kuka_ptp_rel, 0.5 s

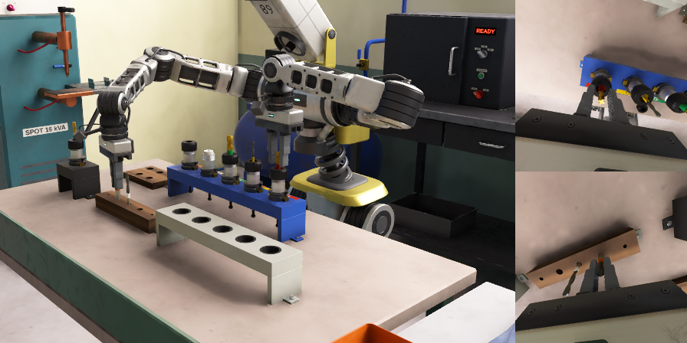R joints 108 30 -119 76 -70 76 -133, 534 -193 79, 0 0 -100, -13 -99 0, 11. L joints 107 54 -84 130 -69 99 -98, 308 175 181, 0 0 -100, 5 -100 0, 25. Torso joints 346. Base. Camera 1236 1234 561, -61 -74 -28, -77 63 0

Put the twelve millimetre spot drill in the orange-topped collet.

R: PTP_REL {A1 7.69, A2 1.82, A3 0.91, A4 3.78, A5 3.62, A6 5.69, A7 1.36}
R: GRIP(0.3)
L: PTP_REL {A1 1.33, A2 -0.55, A3 0.93, A4 -0.99, A5 1.83, A6 1.15, A7 0.08}
